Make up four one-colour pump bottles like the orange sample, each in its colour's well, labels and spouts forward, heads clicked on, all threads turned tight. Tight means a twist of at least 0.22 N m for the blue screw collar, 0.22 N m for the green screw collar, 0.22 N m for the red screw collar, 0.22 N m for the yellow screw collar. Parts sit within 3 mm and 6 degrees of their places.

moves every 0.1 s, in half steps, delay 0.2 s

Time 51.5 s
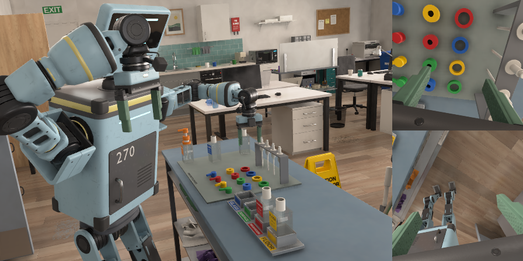C515 R462546454499600500451499413110e396523427 L550620642500600500599500517076e485560684

L503494612
L504496610501502501500
L504494610500504500500
L504498613
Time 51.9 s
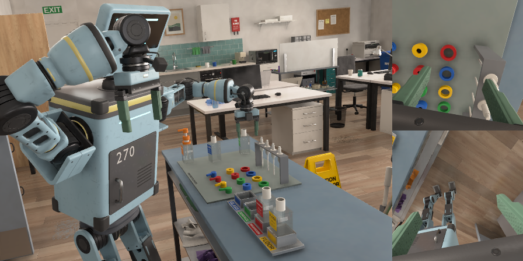C515 R462546454499600500451499413110e396523427 L550619667500600500599500516076e476558688

L504498613501502499500
L506500612503504500500e510508498
L504504610e518514495
L505508609501504499500
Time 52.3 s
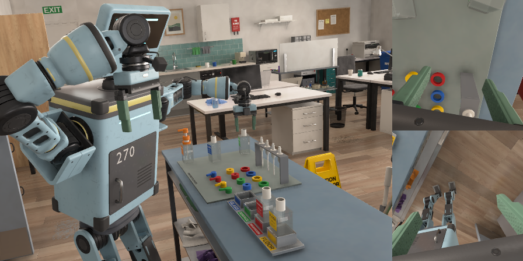C515 R461546454499600500451499413110e396523427 L551618692500600499599500514076e475557688

L504516602
L504520586
L504526556501502501500
L503524527
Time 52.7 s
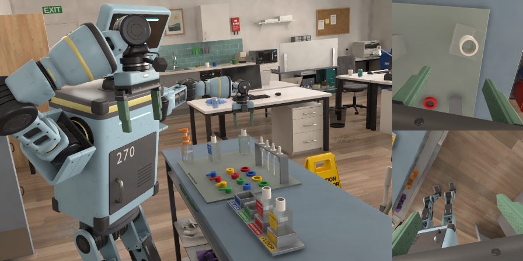C515 R462546454499600500451499413110e396523427 L552620715500600500599500511076e480560686

L503514508
hold
hold
hold
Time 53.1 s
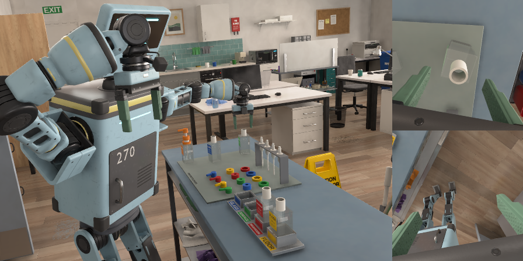C515 R462546454499600500451499413110e396523427 L552624723500600500599500510076e487562684

hold
L501514501
L501532501
L501556501
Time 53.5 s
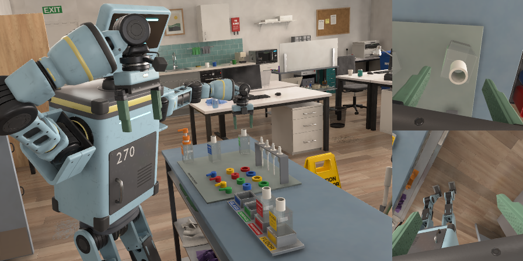C515 R462546454499600500451499413110e396523427 L552624723500600500599500510076e486562684

L501570501500502500500
L501560501
L500540500
L499518501
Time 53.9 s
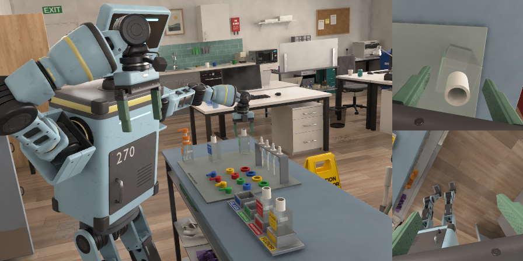C515 R462546454499600500451499413110e396523427 L553637724500600500600500509076e490565682

L500506500
hold
hold
hold
L500500500500500500460
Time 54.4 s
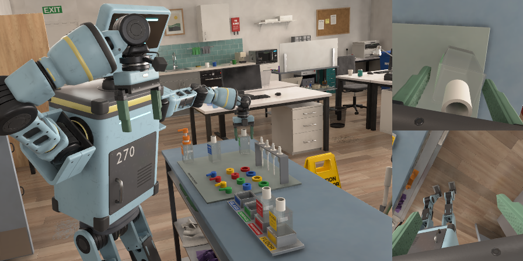C515 R462546454499600500451499413110e396523427 L553641724500600500600500509076e491566681

L500500500500500500460
L500500500500500500460
L500500500500500500460
L500500500500500500490
L500500500500500500490
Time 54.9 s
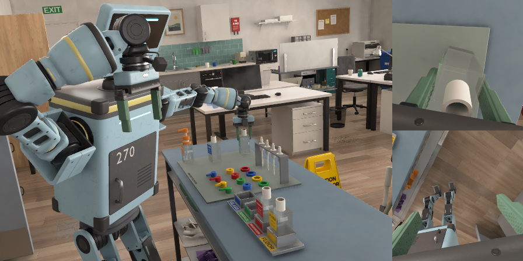C515 R462546454499600500451499413110e396523427 L553641724500600500600500509056e491566681

L499492499500500500490
L500480497
L499470480
L497462449500498500500
L494462422
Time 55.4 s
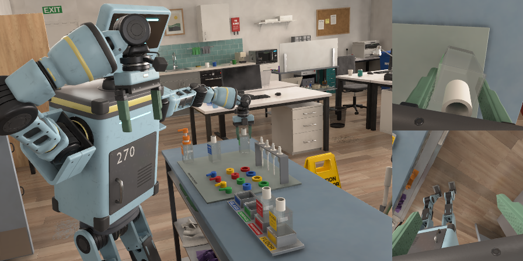C515 R462546454499600500451499413110e396523427 L553639723500600500600500509056e490565682

L491470404499498499500e445480523
L490478393497496500500
L492484389
L492490389499496501500
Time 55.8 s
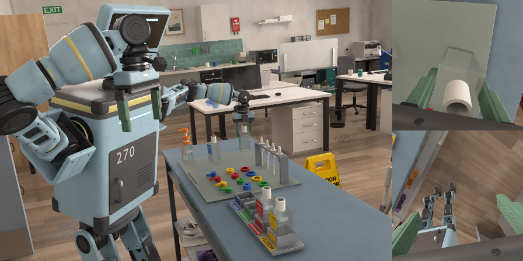C515 R461546454499600500451499413110e396523427 L552631708500600501599499510056e479560687

L492490389
L492492389499496501500
L492494389e507506498
L492496389500496500500e514510496
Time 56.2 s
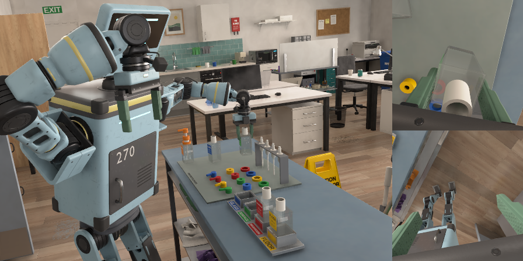C515 R462546454499600500451499413110e396523427 L550628684500600501599500513056e474557688

L492496389e522510493
L492494389499498501500
L493494390497496500500
L493496390
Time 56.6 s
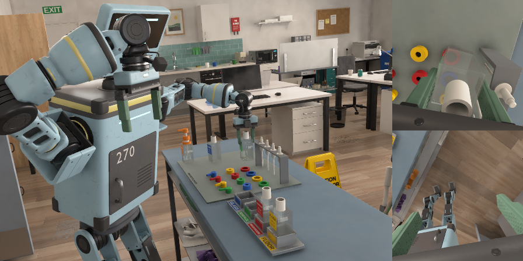C515 R462546454499600500451499413110e396523427 L548627660501600501599499516056e477558688

L493496390500498500500
L492496391500496500500
L492494389499496501500
L492494389499496501500
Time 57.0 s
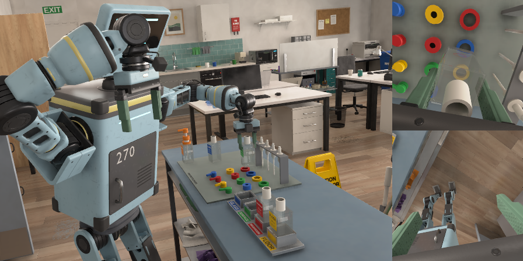C515 R461546454499600500451499413110e396523427 L546626636501600500598499518056e487561684

L492494391
L492496391500498500500
L493496390500496500500e570522436
L493494390
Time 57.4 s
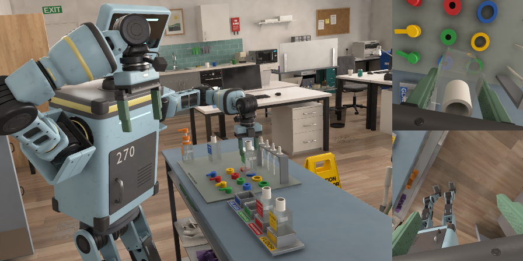C515 R462546454499600500451499413110e396523427 L544624611500600500598500521056e501567675

L492494389499498499500
L492498389499496499500
L493498390
L492498391500498500500
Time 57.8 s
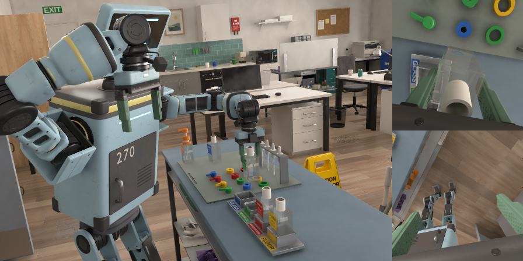C515 R462546454499600500451499413110e396523427 L543624587500600500597500523056e515572659

L492500389500496500500
L493504393e535508400
L494508401500498500500e525504408
L494510420499498499500
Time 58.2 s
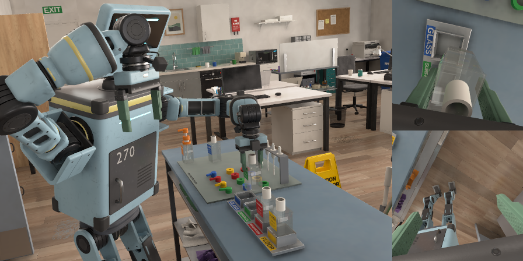C515 R462546454499600500451499413110e396523427 L541623563500600500597500526056e526576638

L494514449
L497512476
L499508492
hold
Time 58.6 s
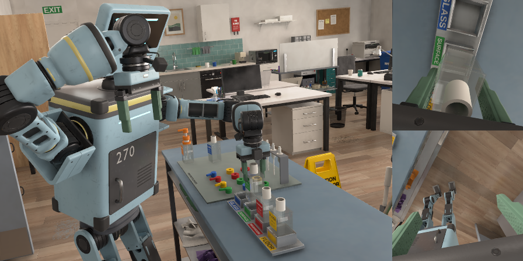C515 R462546453499600500451499413110e396523427 L540625545500600500596500527056e530578622

hold
hold
hold
L500508503501498501500
L500518506
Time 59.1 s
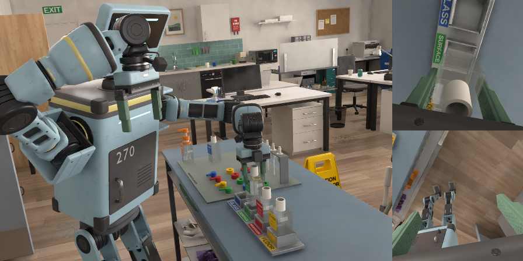C515 R462546454499600500451499413110e396523427 L540627544501600499596500527056e530578621

L500528503
L499532501
L500534500
L500534500
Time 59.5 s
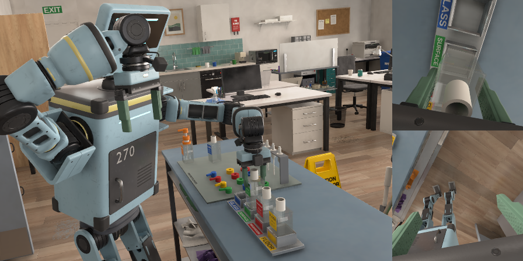C515 R462546454499600500451499413110e396523427 L540631545500600500596500528056e530580621

L500528500
L500522500
hold
hold
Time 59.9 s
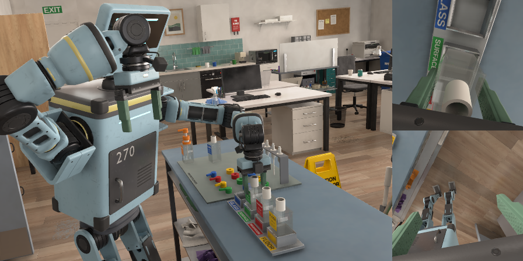C515 R462546454499600500451499413110e396523427 L540638545500600500596500528056e529584621

hold
hold
hold
L500500500
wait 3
L500500500500500500520
hold
hold
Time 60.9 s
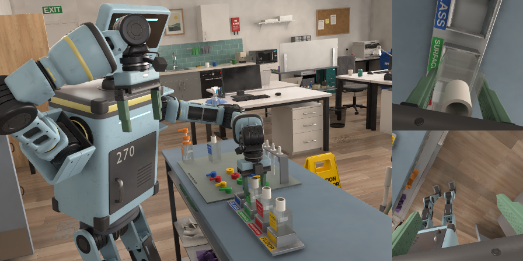C515 R462546454499600500451499413110e396523427 L540638545500600500596500528056e529584621

hold
L500496500
L501482501
L501466508
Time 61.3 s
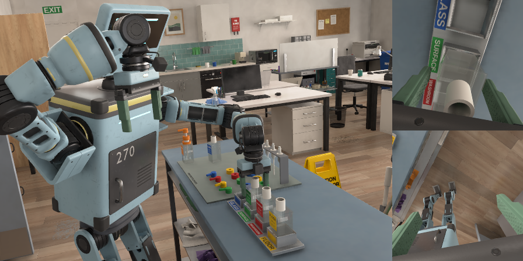C515 R462546454499600500451499413110e396523427 L540638545500600500596500528076e529584621

L499452526
L496450550500498500500
L495464581
L494482601501498501500
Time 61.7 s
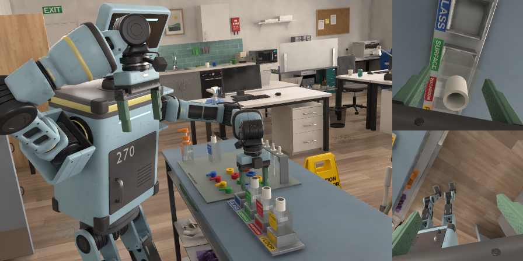C515 R462546454499600500451499413110e396523427 L539632547500600500596500528076e529581624

L493488608501498501500
L493492608500496500500
L491494607
L491494607501498501500
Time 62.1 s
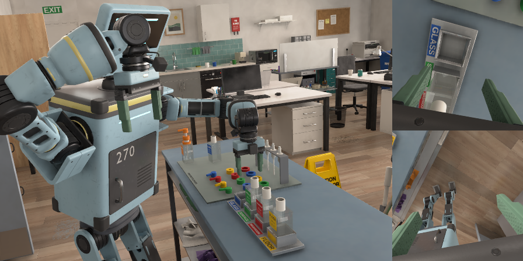C515 R462546454499600500451499413110e396523427 L538626568500600500595500530076e524577643

L491496610501498501500
L491498607
L488498607500498500500
L485496607500496500500
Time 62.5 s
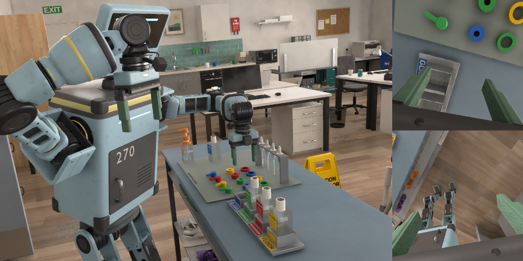C515 R462546454499600500451499413110e396523427 L537625592500600500595500532076e511572664

L483496607
L482496605501498501500
L481498606501496501500e409466545
L478498606
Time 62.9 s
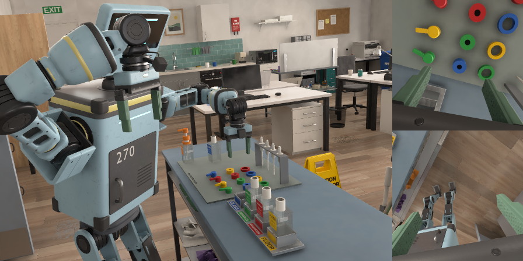C515 R462546454499600500451499413110e396523427 L533624615501600500594500533076e493563680

L477496605500498500500
L475496606500496500500
L474496605
L470498604500498500500e416480511
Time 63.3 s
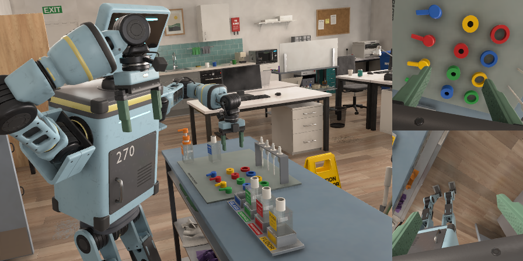C515 R462546454499600500451499413110e396523427 L528624641500600500593500536076e467554690

L468498603500498500500e421486505
L467496604500496500500e428486500
L467498604e436488497
L468496603e443492498
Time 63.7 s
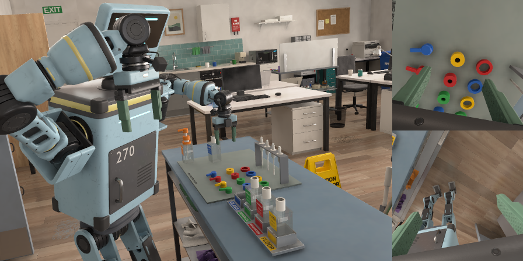C515 R462546454499600500451499413110e396523427 L522623661500600500593500537076e454550692

L467498601501498501500e453496496
L467500601501496501500e459498496
L470502594e469500496
L475504577500498500500e479502497
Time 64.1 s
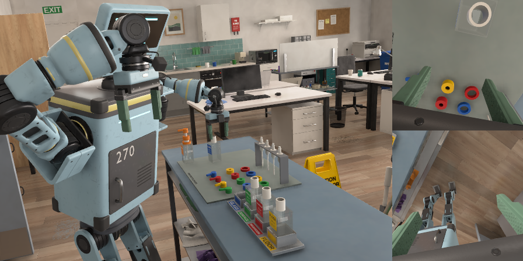C515 R461546454500600500451499413110e396523427 L515622684500600500592500539076e441549691

L483506552e489504498
L489506530
L497502513
hold
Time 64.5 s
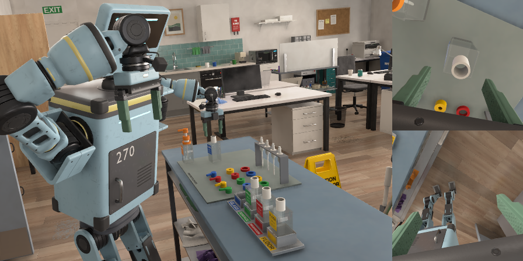C515 R462546454499600500451499413110e396523427 L509623701500600500591500540076e436549690

hold
hold
hold
L501514499
L501532499
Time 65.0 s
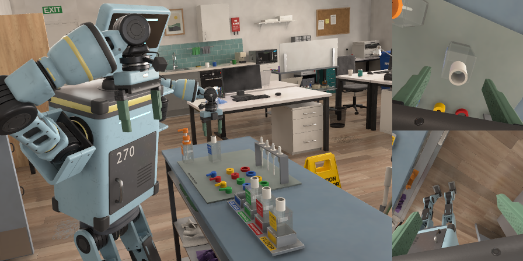C515 R462546454499600500451499413110e396523427 L509624703500600500591500540076e436549690

L503556500
L503572500501502499500
L501562499e512524505
L500542500
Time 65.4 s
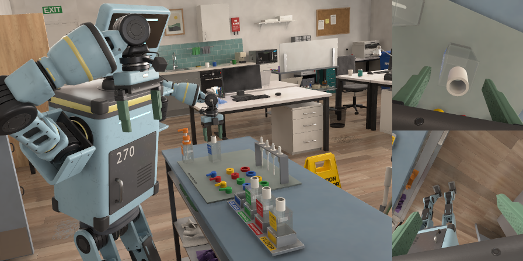C515 R462546454499600500451499413110e396523427 L509633702500600500592500540076e438551691

L500520500
hold
hold
hold
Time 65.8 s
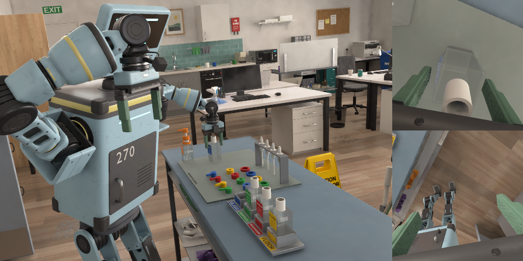C515 R462546454499600500451499413110e396523427 L510641702500600501592500540076e440555692

hold
L500500500500500500460
L500500500500500500460
L500500500500500500460
L500500500500500500460
L500500500500500500490
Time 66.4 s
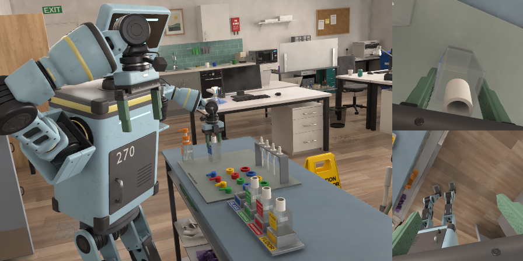C515 R462546454499600500451499413110e396523427 L510641702500600501592499540056e440554692

L500500500500500500490
L500494500500500500490
L501482499
L510474480
L524470452
L536472425500502500500e524496503
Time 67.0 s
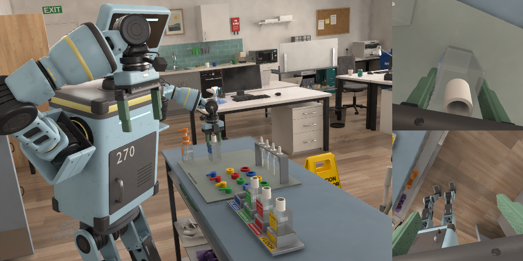C515 R462546454499600500451499413110e396523427 L510639702500600501592499540055e439554691

L544478411500504500500e536502505
L548486406e548504503
L546490405499502501500e558506501
L548490403e562510499
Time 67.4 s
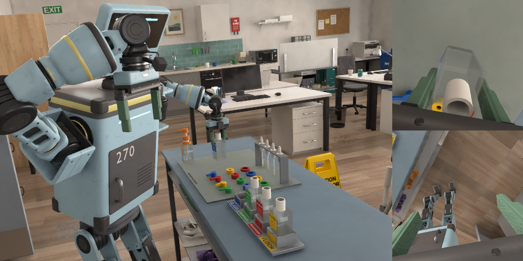C515 R461546454499600500451499413110e396523427 L517633688501600501592499538055e444552692

L546490402499504499500e566514497
L543494402e569516494
L539494401500504500500e576518490
L535492400e576520487
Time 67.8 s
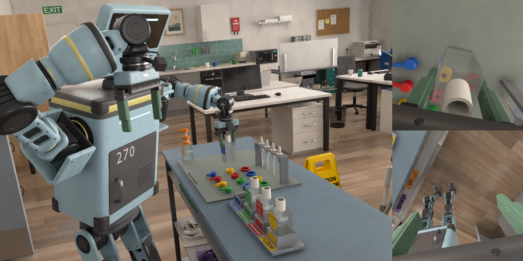C515 R462546454499600500451499413110e396523427 L528631664500600500593500536055e461555691

L529492398500502500500
L523494395500504500500
L519492394
L513492394499502499500
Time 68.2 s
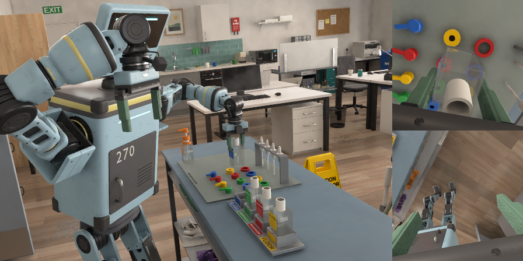C515 R462546454499600500451499413110e396523427 L535629645500600501594500535055e474558689

L507492392499504499500
L502492395
L496494393499504501500
L493494393
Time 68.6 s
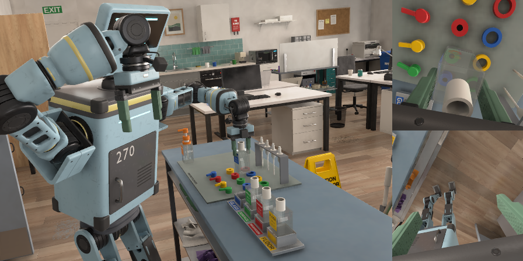C515 R462546454499600500451499413110e396523427 L538628621501600500595499532055e491563681

L490494393500502500500
L488494393500502500500e572518427
L488494393500504500500e569514422
L491494399e561514418
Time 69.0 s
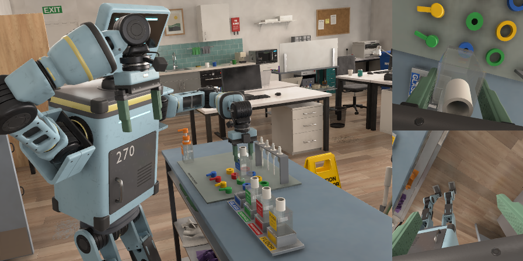C515 R462546454499600500451499413110e396523427 L537626597500600500595500531055e507569669

L490498406499502499500e550514422
L491502425
L494506452500502500500
L497504476
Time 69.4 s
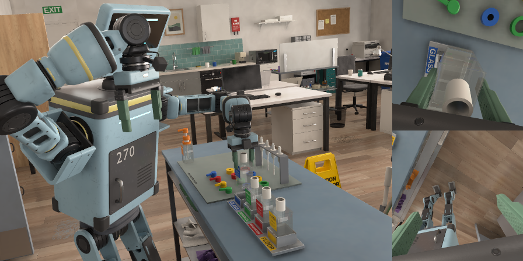C515 R462546454499600500451499413110e396523427 L534625575500600500596500529055e521572651

L499502492
hold
hold
hold
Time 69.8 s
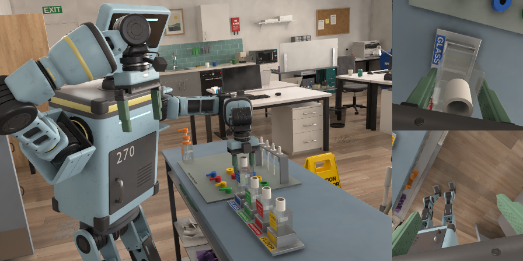C515 R462546454499600500451499413110e396523427 L533626568500600500596500528055e524574645

hold
L500510497
L498520496
L500528497
L501532499
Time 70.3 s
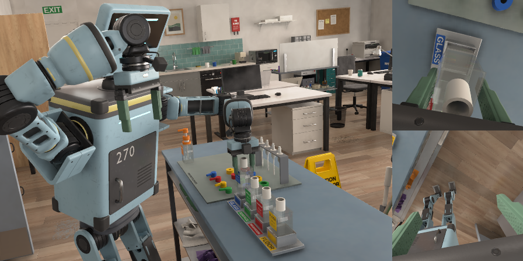C515 R462546454499600500451499413110e396523427 L533628568500600500596500528055e524574644

L500536500
L500534500
L500530500
L499524499
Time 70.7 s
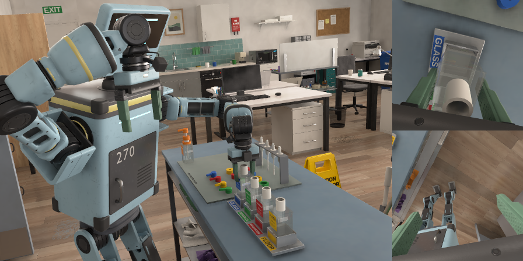C515 R462546454499600500451499413110e396523427 L533635568500600500596500528055e524577644

hold
L500504500
hold
hold
